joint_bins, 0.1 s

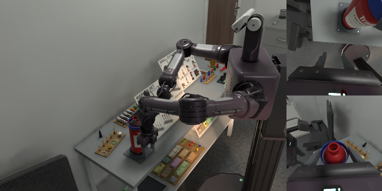R joints 92 25 -107 101 -23 -33 -67, 594 89 227, 67 50 -55, 60 -80 0, 91. L joints 111 37 -127 95 -65 15 116, 513 220 151, -1 0 -100, -50 -87 1, 50. Torso joints 726. Base. Camera 332 1135 1084, 17 -82 -54, -99 -16 -7

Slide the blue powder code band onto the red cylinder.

127 128 127 128 129 128 127 188 128 128 128 128 128 128 128 116 128 128 128 128
